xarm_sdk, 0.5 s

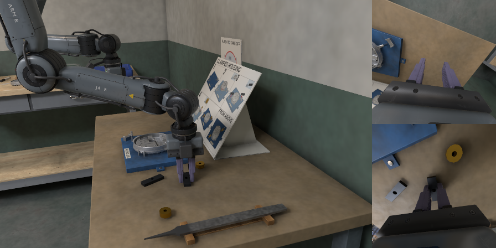R 410 -287 14, 0 0 -100, 100 -8 0, 19. L 214 188 141, 0 -1 -100, -23 97 -1, 44. Base. Camera 300 -1014 431, 15 93 -34, 98 -17 -5
right.set_servo_cartesian([409.6, -286.9, 13.6, -180.0, -0.1, 85.4])
right.set_gripper_position(176)
left.set_servo_cartesian([213.6, 187.7, 141.0, -179.7, -0.1, -166.8])
left.set_gripper_position(396)
base.move(0.0, 0.0, 0.0)

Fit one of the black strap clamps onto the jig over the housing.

right.set_servo_cartesian([409.6, -284.5, 23.9, -180.0, -0.1, 86.4])
right.set_gripper_position(0)
left.set_servo_cartesian([213.7, 188.0, 141.2, -179.8, 0.0, -167.0])
